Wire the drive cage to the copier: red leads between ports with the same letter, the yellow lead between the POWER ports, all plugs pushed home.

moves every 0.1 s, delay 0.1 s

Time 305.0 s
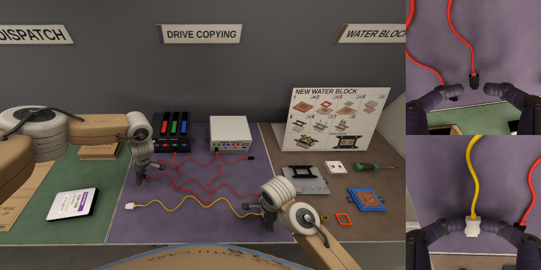C549 R555661293514599501499499600017t500482629i500516629e581609233 L434657329475597504484500401027t500522630i500479631e415559303 E500550

R503487516500504498500t500500501i500501500
R503491521500505498500t500498500i500502500
R503493525500506497500
R503497526500507497500
R502501526500507497500t500499500i500501500
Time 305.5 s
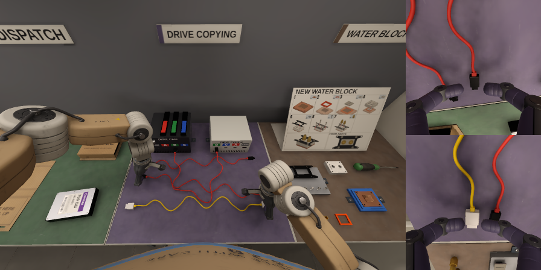C550 R557656303518598499507500600022t500480629i500518629e579609242 L434658329475597504484500401027t500522630i500479631e416559303 E500550

R502504523500505498500t500499501i500502501
R500505517500503498500
R500503509
R500500502501501500500
hold
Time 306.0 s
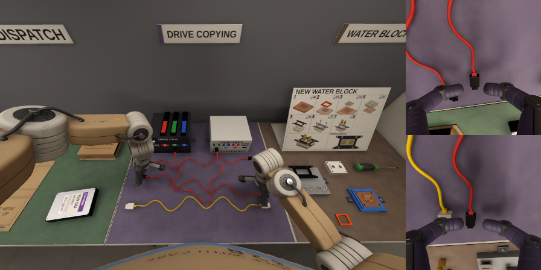C550 R557659312521598497514500599025t500479630i500520630e576608253 L434658329475597504484501401027t500522630i500479631e416559303 E500550

hold
R500500499500507500500
R499500499500515500500
R498502500500518500500
R498504500500516500500
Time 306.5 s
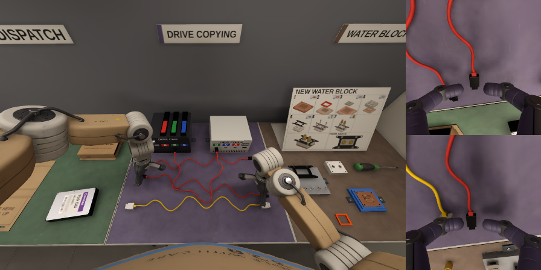C550 R557659312520598495527499596025t500479630i500520630e575608253 L434658329475597504484500401027t500522630i500479631e415559303 E500550

R499506500500511500500
R500506499500506500500
R500505500
R500503500
R501501504
